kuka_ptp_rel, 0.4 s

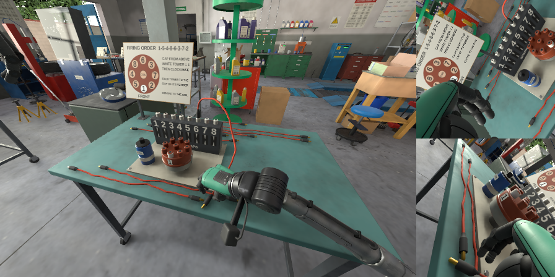R joints 44 39 -47 132 34 -67 11, 455 -6 843, 29 8 -95, 57 79 24, 24, tips 15 27 124, 23 66 125, 6 66 125, -10 40 66, -21 39 60. L joints 110 74 -45 100 90 -104 -12, 459 387 1181, 13 26 -96, -85 53 3, 24, tips 15 -27 124, 24 -66 125, 6 -66 125, -10 -40 66, -22 -39 59. Torso joints 172. Base. Head 0 22. Camera 191 0 1232, 82 0 -57, 0 -100 0

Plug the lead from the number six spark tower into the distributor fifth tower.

R: PTP_REL {A1 -1.91, A2 0.05, A3 -1.22, A4 -0.31, A5 -2.52, A6 1.72, A7 0.22}
R: GRIP(24.0)
L: PTP_REL {A1 -0.01, A2 0.06, A3 0.02, A4 0.02, A5 0.04, A6 0.01, A7 -0.01}
L: GRIP(24.2)
